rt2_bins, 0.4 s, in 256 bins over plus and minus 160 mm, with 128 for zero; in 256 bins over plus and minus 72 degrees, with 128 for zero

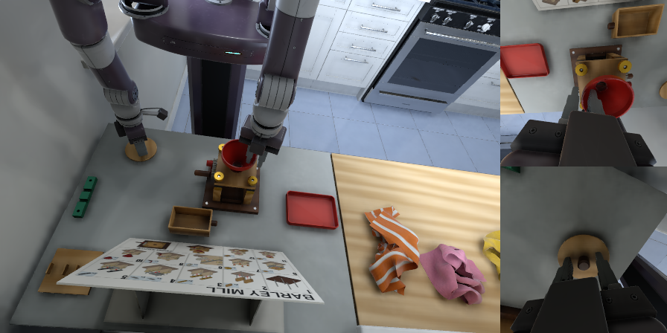R 313 -191 26, 0 0 -100, -86 -50 0, 44. L 423 164 190, 0 0 -100, -25 -97 0, 20. Base. Camera 804 91 716, -56 9 -83, -5 99 15

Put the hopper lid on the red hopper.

0 128 128 128 128 128 128 243 128 128 128 128 128 128 201 128 128 128
